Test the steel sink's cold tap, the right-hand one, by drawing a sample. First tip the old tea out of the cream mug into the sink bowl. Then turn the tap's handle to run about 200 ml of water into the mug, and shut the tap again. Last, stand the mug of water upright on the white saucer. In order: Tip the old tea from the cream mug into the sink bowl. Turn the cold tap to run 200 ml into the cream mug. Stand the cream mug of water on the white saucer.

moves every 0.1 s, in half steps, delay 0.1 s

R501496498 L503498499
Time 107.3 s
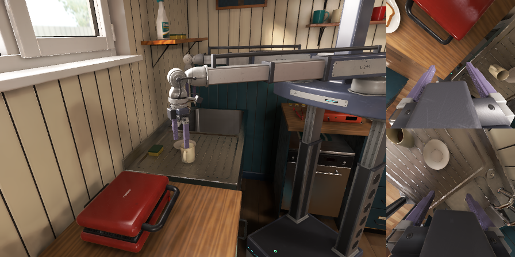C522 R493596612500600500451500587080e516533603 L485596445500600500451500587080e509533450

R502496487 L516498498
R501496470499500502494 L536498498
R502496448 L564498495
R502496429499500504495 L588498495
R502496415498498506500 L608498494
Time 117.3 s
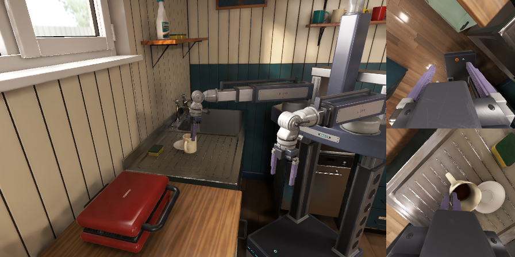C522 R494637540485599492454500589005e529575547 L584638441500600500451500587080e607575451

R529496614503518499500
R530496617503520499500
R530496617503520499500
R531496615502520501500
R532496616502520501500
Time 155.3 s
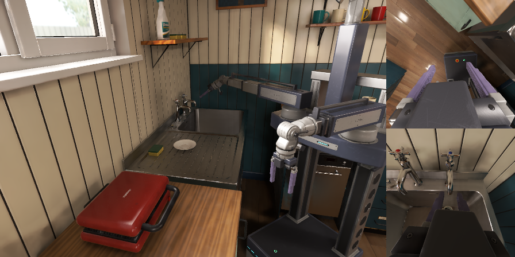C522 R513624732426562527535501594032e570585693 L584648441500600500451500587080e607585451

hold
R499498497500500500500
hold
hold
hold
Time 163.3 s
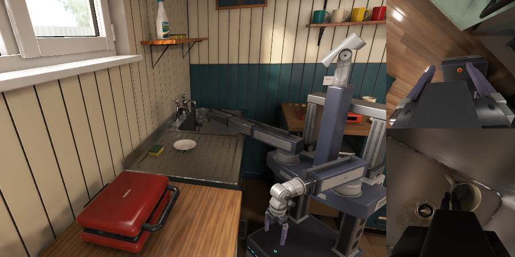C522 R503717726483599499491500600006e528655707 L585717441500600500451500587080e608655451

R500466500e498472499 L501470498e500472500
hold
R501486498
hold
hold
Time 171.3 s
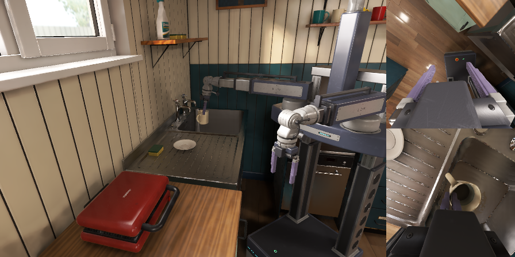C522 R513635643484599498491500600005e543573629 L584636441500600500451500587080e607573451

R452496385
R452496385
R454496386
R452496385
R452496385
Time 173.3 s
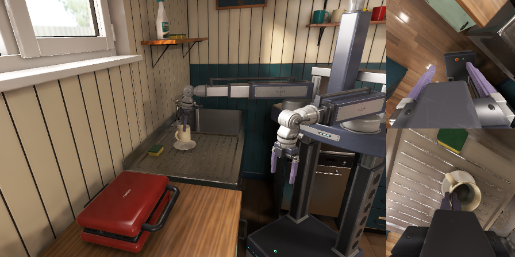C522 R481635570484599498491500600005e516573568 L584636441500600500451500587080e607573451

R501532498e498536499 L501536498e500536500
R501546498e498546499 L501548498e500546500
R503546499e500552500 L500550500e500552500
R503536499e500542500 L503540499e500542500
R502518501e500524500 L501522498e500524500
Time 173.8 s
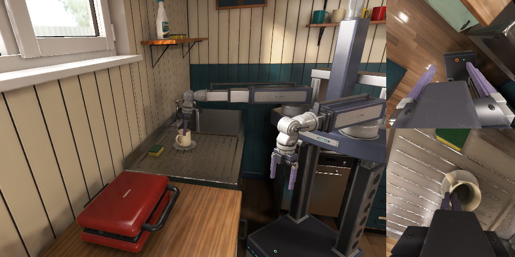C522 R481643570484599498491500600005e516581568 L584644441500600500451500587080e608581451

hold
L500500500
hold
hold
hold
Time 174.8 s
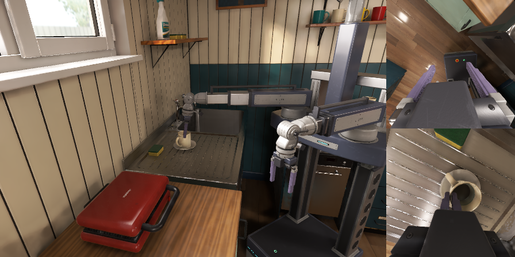C522 R481646570483599499491500600006e516584568 L584647441500600500451500587080e607584451

R500498500498500499540
R500498500498500499538
hold
hold
hold
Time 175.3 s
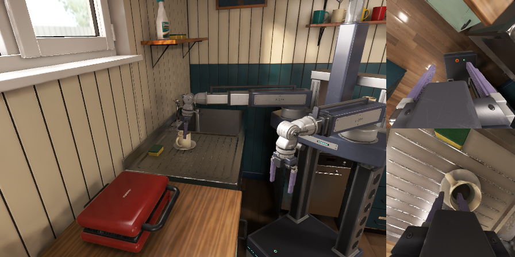C522 R481646570484599498491500600037e516584568 L584647441500600500451500587080e607584451

hold
hold
hold
hold
R501494498 L501494498
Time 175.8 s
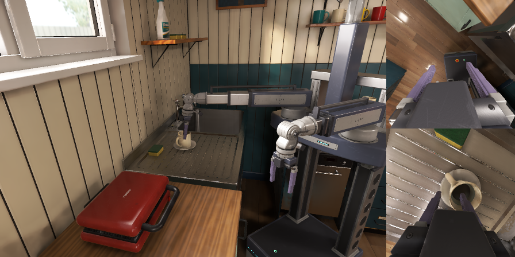C522 R481646570484599498491501600048e516584568 L584647441500600500451500587080e607584451

R501484498e499486497 L501484498e501486498
R501468498e499470497 L501468498e501470498
R500452500e501458498 L500452500e500458500
R500438500e504450498 L500438500e500450500
R500432500e507448500 L500432500e500448500
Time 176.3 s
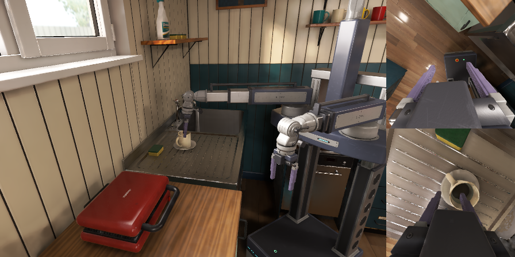C522 R481642570484599498491500600048e516580568 L584642441500600500451500587080e608580451

R501432498e506450499 L501434498e501450498
R501434498501500498500e504450498 L501434498e503450499
R501436498e501450498 L501436498e503450499
R500436500e501450498 L502436501e502450501
R500436500e502450501 L502436501e502450501
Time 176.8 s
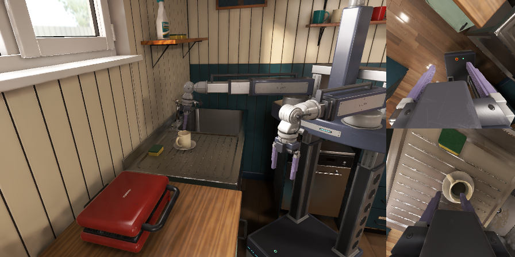C522 R481629570483599498491500600048e517567568 L584630441500600500451500587080e607567451

R502440501e500450500 L500440500e500450500
R503448499e497450501 L501448498e501450498
R501464498e498466499 L501464498e501466498
hold
hold
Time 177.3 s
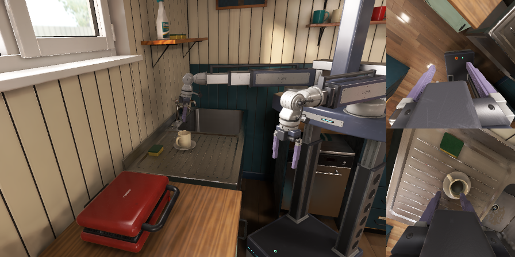C522 R481617570484599499491500600048e516555568 L584618441500600500451500587080e608555451

hold
hold
hold
hold
hold
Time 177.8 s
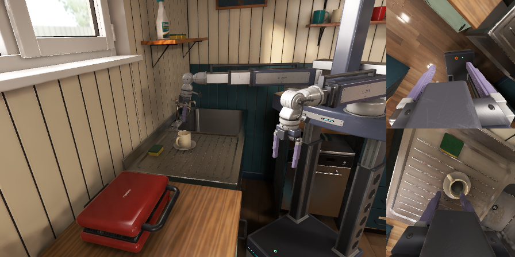C522 R481617570484599499491500600048e516555568 L584618441500600500451500587080e608555451

hold
hold
hold
hold
hold
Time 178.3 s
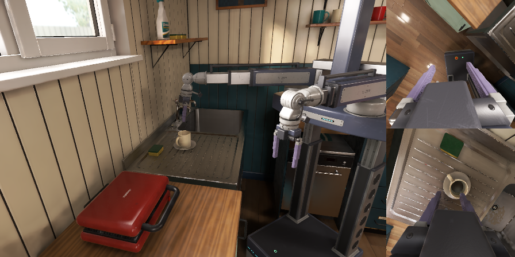C522 R481617570484599499491500600048e516555568 L584618441500600500451500587080e608555451

hold
hold
hold
hold
hold
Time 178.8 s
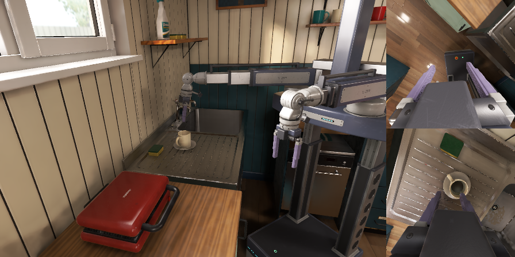C522 R481617570484599499491500600048e516555568 L584618441500600500451500587080e608555451

done
